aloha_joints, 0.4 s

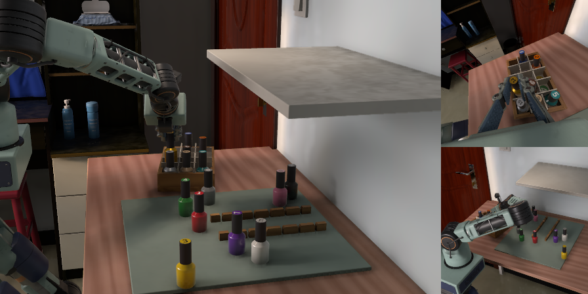R joints 74 67 76 123 -23 33 -74, 453 103 137, 15 77 -63, 98 -19 0, 20. Torso joints 319. Base. Camera 290 -1277 536, 20 93 -30, 98 -21 0
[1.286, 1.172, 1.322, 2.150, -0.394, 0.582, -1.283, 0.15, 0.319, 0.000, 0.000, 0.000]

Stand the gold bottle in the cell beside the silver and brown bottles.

[1.256, 1.218, 1.247, 2.144, -0.436, 0.536, -1.313, 0.08, 0.319, 0.000, 0.000, 0.000]
